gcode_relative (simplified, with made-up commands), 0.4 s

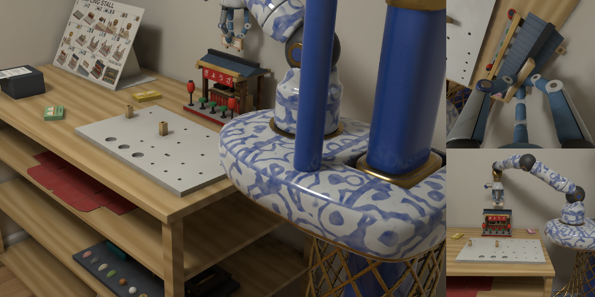R 547 -264 241, 0 4 -100, -2 -100 -4, 10, tips 0 -15 147, 10 7 145, -10 6 145. Base. Camera -598 903 647, 64 -64 -43, -70 -72 1

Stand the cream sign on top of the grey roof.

G91 G1 X0.5 Y-3.8 Z-11.6 A0.0 B0.0 C0.0 S0.1
